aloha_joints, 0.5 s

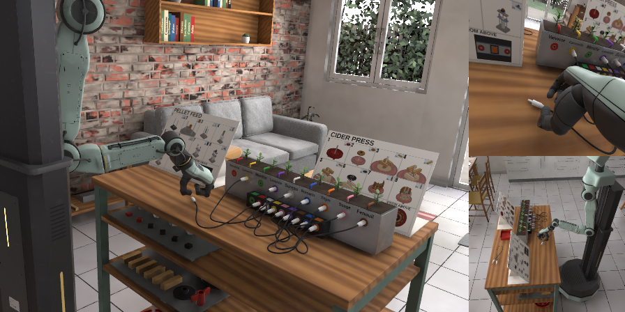R joints 30 -16 114 10 -64 12, 448 -132 883, 11 27 -96, 79 -60 -8, 12, tips 22 35 129, 23 79 131, 8 53 89, -13 48 79. Torso joints 784. Base. Camera -738 -1023 1468, 82 50 -28, 54 -84 5
[0.522, -0.273, 1.984, 0.172, -1.111, 0.207, 0.10, 0.022, 0.035, 0.129, 0.023, 0.079, 0.131, 0.008, 0.053, 0.089, -0.013, 0.048, 0.079, 0.784, 0.000, 0.000, 0.000]

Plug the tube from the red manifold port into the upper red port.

[0.442, -0.268, 1.871, 0.113, -0.977, 0.228, 0.10, 0.022, 0.034, 0.128, 0.023, 0.078, 0.131, 0.008, 0.053, 0.089, -0.013, 0.049, 0.079, 0.784, 0.000, 0.000, 0.000]
